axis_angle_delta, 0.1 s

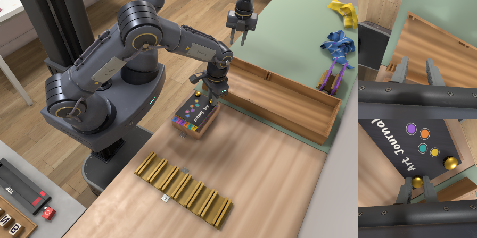R 394 164 89, 0 1 -100, -84 54 0, 20. L 368 417 193, 0 0 -100, 95 31 0, 33. Base. Camera 626 -473 849, -31 51 -80, 85 52 0

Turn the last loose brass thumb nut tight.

right position: 0.0 0.0 0.0; rotation: -0.01 0.01 -1.00 26.2; gripper: 0.0
left position: 0.0 0.0 0.0
base: 0.0 0.0 0.0
